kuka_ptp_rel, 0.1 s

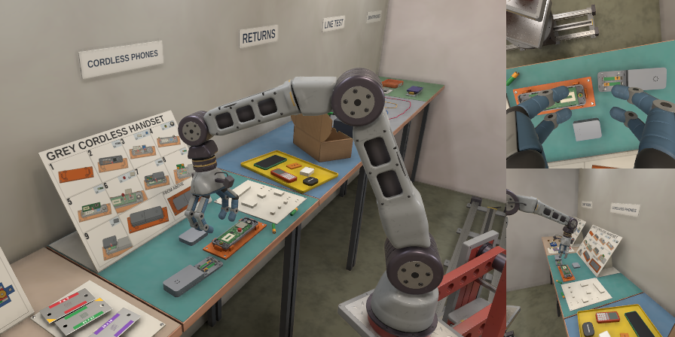R joints 43 19 94 6 79 -64, 692 -314 896, -7 22 -97, 95 32 0, 58, tips 18 -37 138, 18 37 137, -18 37 137, -18 -37 137. Torso joints 178. Base. Camera 1078 524 1467, -46 -79 -41, -87 50 2

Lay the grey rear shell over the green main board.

PTP_REL {A1 -1.01, A2 0.07, A3 -0.09, A4 -0.90, A5 -0.33, A6 -2.55}
GRIP(58.3)
